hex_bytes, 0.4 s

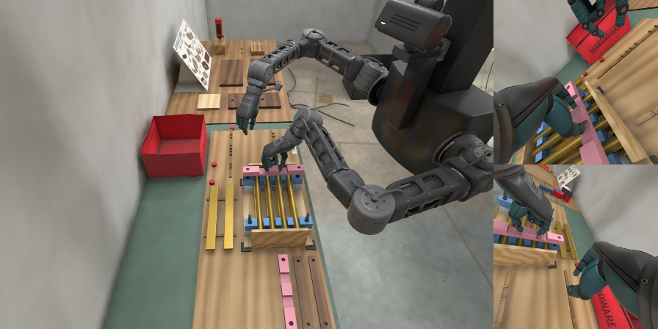R -2 729 928, -1 100 0, -55 0 -84, 12, tips 15 28 124, 15 66 126, 7 44 74, -10 40 66. L 86 778 765, 0 99 -16, 100 0 3, 19, tips 15 -23 124, 15 -70 125, 7 -45 63, -10 -43 56. Base. Camera 1698, -1 70 71, 100 1 0

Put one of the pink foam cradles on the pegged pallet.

800800800800800800E1080080080080080080080080080080080080082C803908800800800F4F800800800800800800800800800800800800800800800
